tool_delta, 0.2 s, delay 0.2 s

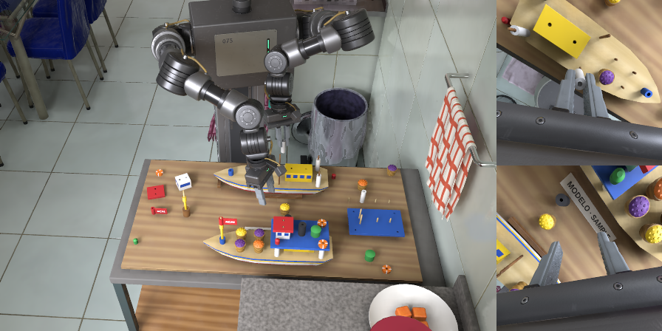R 44 1183 1081, 18 98 -10, -48 0 -88, 49. L 103 1148 1283, 8 97 -21, -96 1 -30, 13. Base. Camera 1328, -1 70 72, 100 1 0

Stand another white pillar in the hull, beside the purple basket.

R501500500 L492509504498500506487 B500500500
